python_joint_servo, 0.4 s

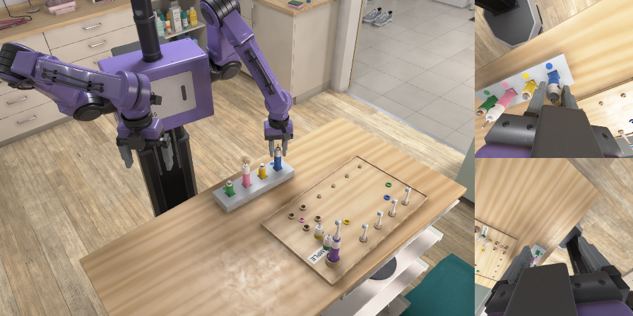R joints 152 28 46 94 109 104 -137, 475 -159 366, 0 0 -100, -57 -82 0, 94. L joints 157 -14 -15 137 50 -34 116, 348 302 111, 0 0 -100, 44 90 0, 33. Torso joints 786. Base. Camera 1244 -270 1004, -69 32 -65, 46 89 -5
right.servo_j([2.659, 0.497, 0.795, 1.637, 1.894, 1.813, -2.387])
right.gripper.move(0.094)
left.servo_j([2.740, -0.248, -0.268, 2.400, 0.870, -0.589, 2.019])
left.gripper.move(0.033)
torso.move(0.786)
base.move(0.000, 0.000, 0.000)

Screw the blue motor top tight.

left.servo_j([2.737, -0.249, -0.268, 2.396, 0.867, -0.595, 2.020])
left.gripper.move(0.000)
